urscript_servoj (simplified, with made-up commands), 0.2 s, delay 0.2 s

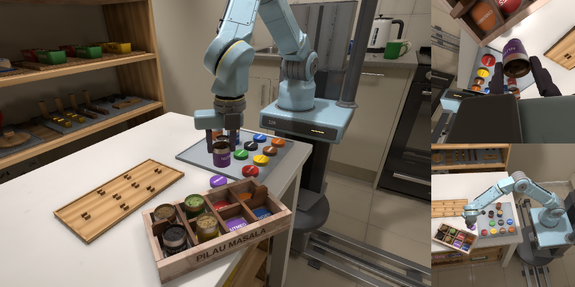R joints 9 46 21 82 -36 65 -41, 652 36 134, 0 0 -100, 64 -77 0, 40. Torso joints 460. Base. Camera 1078 299 400, -72 -52 -46, -56 82 -3
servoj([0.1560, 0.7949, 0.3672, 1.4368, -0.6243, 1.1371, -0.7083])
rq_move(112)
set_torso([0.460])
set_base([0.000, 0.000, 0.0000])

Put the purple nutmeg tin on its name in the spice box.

servoj([-0.0366, 1.0358, 0.3233, 0.9699, -0.6945, 1.3872, -0.7575])
rq_move(147)
set_base([0.000, 0.000, -0.0001])
